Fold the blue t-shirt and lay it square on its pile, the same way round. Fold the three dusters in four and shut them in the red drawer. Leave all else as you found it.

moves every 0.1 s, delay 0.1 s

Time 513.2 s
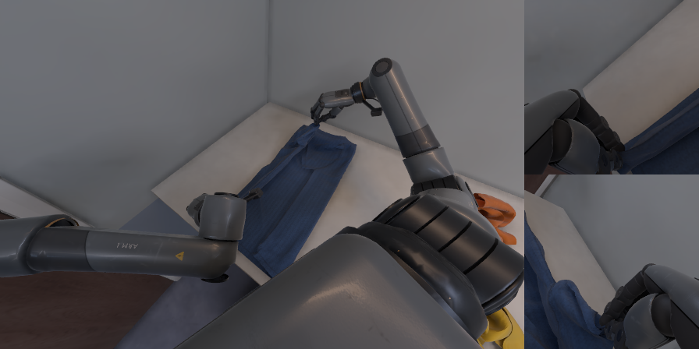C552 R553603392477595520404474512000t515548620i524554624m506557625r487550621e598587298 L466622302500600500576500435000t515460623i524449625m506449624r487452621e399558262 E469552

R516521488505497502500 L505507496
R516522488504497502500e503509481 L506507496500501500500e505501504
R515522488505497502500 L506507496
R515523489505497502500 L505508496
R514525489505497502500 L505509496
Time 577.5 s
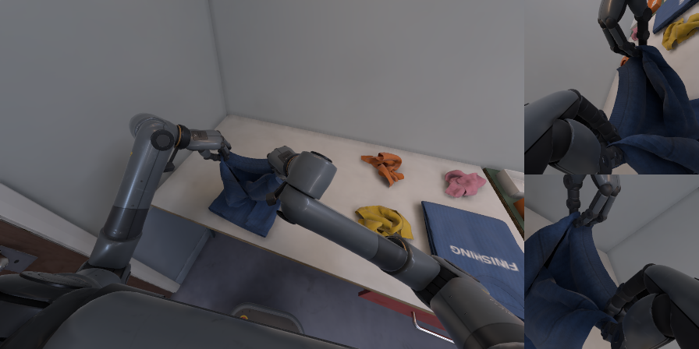C549 R511606338513593533454476586000t518545620i525561625m506561625r487554621e589605265 L464606356513593533408524470000t518455621i525440625m506441625r487448621e411614265 E511549

R487520487506501498500 L488520490506501499500
R487521487506501498500 L488520490506501498500
R487521487506501498500 L488520490506501498500
R487521487506500498500 L488521490506500498500
R488521488506500498500 L489521490506500498500
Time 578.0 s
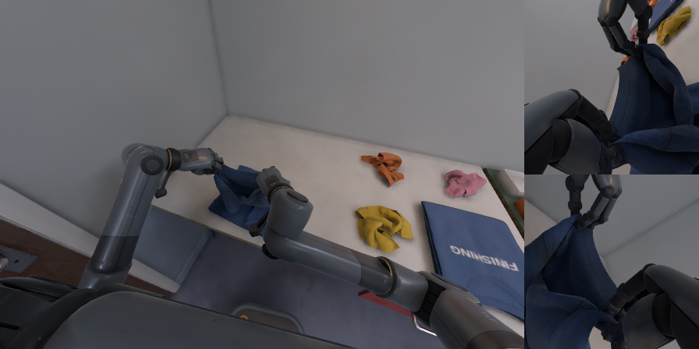C549 R504616332516589543454468583000t518545620i525561625m506561625r487554621e587609260 L458616352517589543408530474000t518455621i525440625m506441625r487448621e411617251 E511549

R488522488507501498500 L489522490506501498500
R489523488507501498500 L489523490506502499500
R488523488506501498500e496506493 L489523490507501498500
R488524488506501498500e495505494 L489523490507501498500
R489524489507501498500e494506493 L490524490507501498500
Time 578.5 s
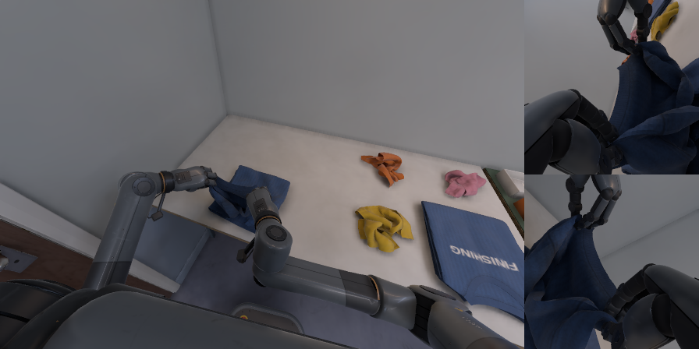C549 R498628326520582553454460579000t518545620i525561625m506561625r487554621e584613254 L452628347520582553409536479000t518455621i525440625m506441625r487448621e414618235 E511549

R490524489507501499500i498477490e494506493 L491524491506501498500
R491524490506500499500 L491524492506501498500
R492524492506500498500 L493523493507501498500
R494523493506501498500 L494523493506501499500
R495523493505501499500m500486494 L496522494505501499500
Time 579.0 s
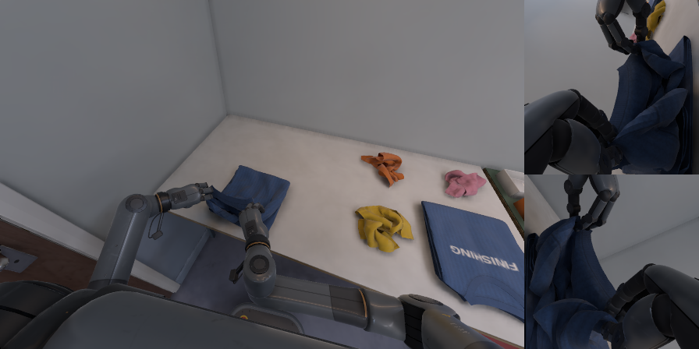C549 R493641321524574563454452574000t518545620i525561625m506561625r487554621e581616251 L448641342524574563410542485000t518455621i525440625m506441625r487448621e418618224 E511549

R496523494504500499500 L496522495504501499500
R497522495504500499500 L496522496504501499500
R497521496504501499500 L497522497504500499500
R498520497504501499500e493502501 L498520497504500499500
R499513498 L499512498503500499500
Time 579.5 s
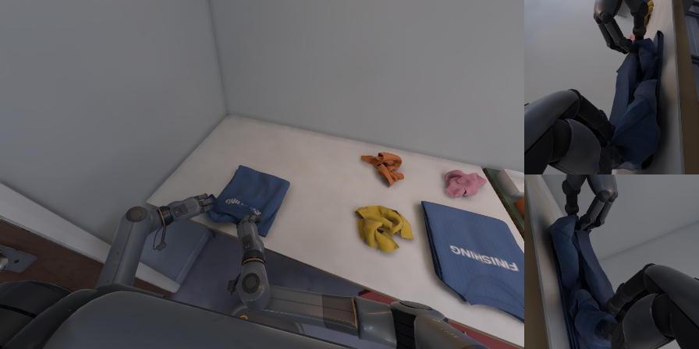C549 R491653318526567569454446570000t518545620i525561625m506562626r487554621e577619249 L446654340526568569411544490000t518455621i525440625m506441625r487448621e423618221 E511549

hold
hold
hold
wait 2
R501501501 L500500501
hold
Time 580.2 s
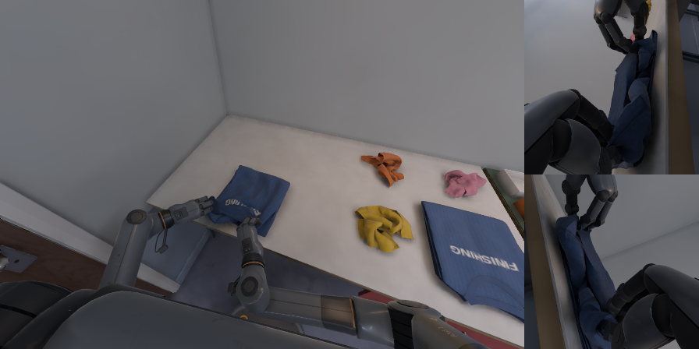C549 R491655318526567569454446570000t518545620i525561625m506562626r487554621e576619249 L446655340526567569411545491000t518455621i525440625m506441625r487448621e423619221 E511549

R501500501
hold
hold
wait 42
R504484505498500501500 L504485505498500501500
R507469509496500501500 L508470509495500502500
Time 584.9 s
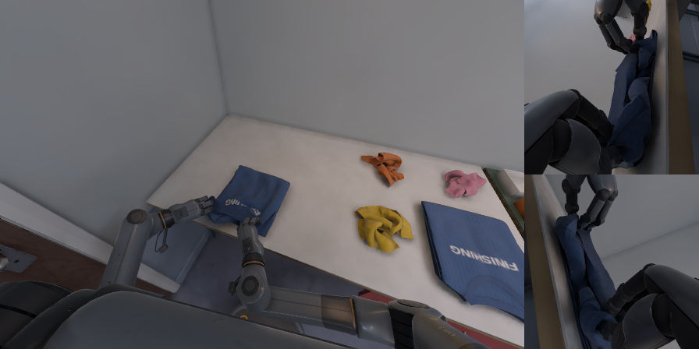C549 R492652319526568568454446571000t518545620i525561625m506562626r487554621e578618249 L446652341526568569411544490000t518455621i525440625m506441625r487448621e423618222 E511549

R509463512495499502500 L510463512494500502500e491500512
R510464513494499502500 L510464513494500502500
R511465515494500502500e510492509 L510466515494499502500
R511467515495500502500e508492511 L511468516494499502500
R511469516495500501500e507492511 L511469517495500502500
